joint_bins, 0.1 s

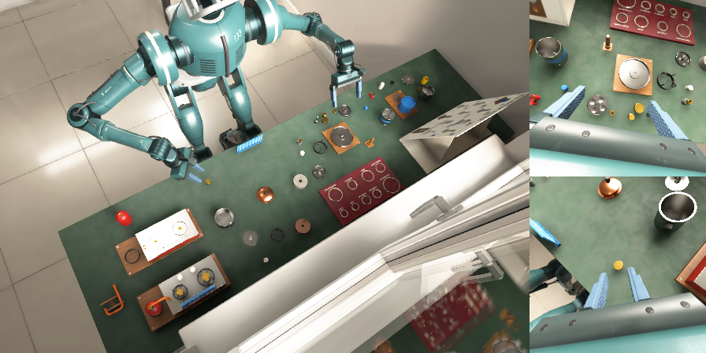R joints 6 70 -14 126 -102 63 -16, 397 -255 72, 34 44 -83, 79 -61 0, 35. L joints -16 56 31 124 -118 83 9, 407 429 124, 57 -5 -82, -8 -100 0, 110. Torso joints 315. Base. Camera 915 -411 1299, -29 28 -92, 52 85 9

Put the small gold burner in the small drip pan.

131 123 123 126 123 129 128 80 128 128 128 128 128 128 128 255 128 128 128 128
